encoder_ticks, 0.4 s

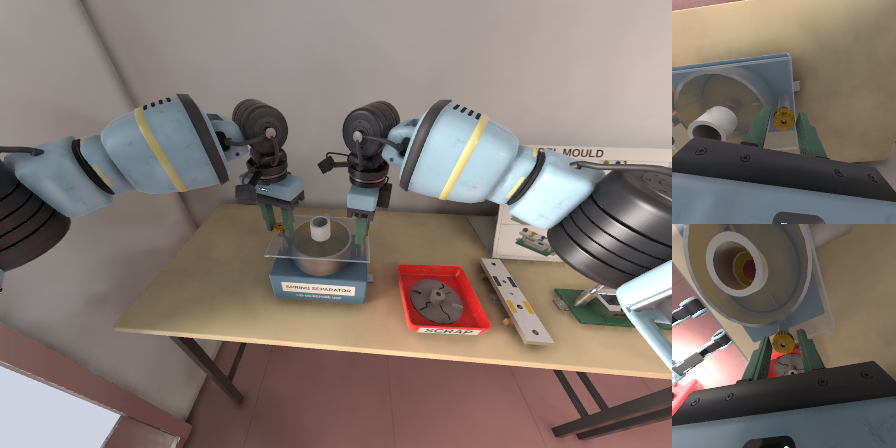R joints 128 11 -85 70 -87 98 163, 586 -37 157, 0 -1 -100, 97 -23 0, 36. L joints 131 25 -91 78 -83 95 -148, 593 140 157, 0 0 -100, 37 93 0, 36. Torso joints 334. Base. Head 2 39. Camera 224 4 466, 78 3 -63, 4 -100 0
3502,2169,1081,2845,1060,3163,3907,36,3540,2336,1016,2940,1109,3127,361,36,334,0,0,2048,2075,2489

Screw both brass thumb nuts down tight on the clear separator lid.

3498,2167,1088,2844,1055,3169,3511,36,3550,2336,1001,2939,1121,3119,754,36,334,0,0,2048,2075,2489
